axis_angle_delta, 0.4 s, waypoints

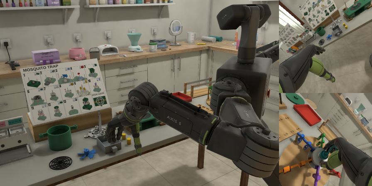R 173 -636 126, -1 0 -100, 96 -28 -1, 44, tips 15 17 124, 21 76 126, 4 76 125, -13 76 121, -28 78 110. L 287 451 219, 0 0 -100, -94 35 0, 96, tips 15 12 123, 21 -106 124, 4 -106 125, -13 -107 122, -28 -104 102. Base. Camera -113 1055 646, 47 -82 -33, -87 -49 -2

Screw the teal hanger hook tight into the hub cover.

right position: 0.0 -0.1 -0.1; rotation: 0.01 0.01 1.00 42.3; gripper: 4.4; thumb: 0.0 0.0 0.0; index: 0.0 0.0 0.0; middle: 0.1 0.0 0.0; ring: 0.0 0.0 0.0; little: 0.0 0.0 0.0
left position: 0.0 0.0 0.0
base: 0.0 0.0 0.0
